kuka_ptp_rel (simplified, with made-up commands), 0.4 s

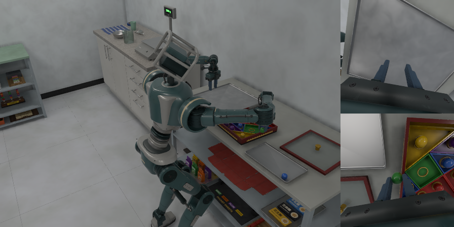R joints 100 45 -108 92 -84 80 32, 501 -243 83, 0 -2 -100, -24 97 -1, 28. L joints 96 49 -94 87 -86 90 140, 519 280 132, 1 0 -100, 98 20 1, 43. Torso joints 339. Base. Camera -672 -1299 1118, 40 76 -52, 87 -49 -5

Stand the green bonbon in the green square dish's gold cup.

R: PTP_REL {A1 -1.06, A2 -10.06, A3 -0.33, A4 -1.90, A5 0.18, A6 -2.30, A7 8.06}
R: GRIP(25.6)
L: PTP_REL {A1 0.10, A2 -0.05, A3 0.04, A4 -0.04, A5 0.05, A6 0.13, A7 0.02}
SET_torso({t1 -1.0})
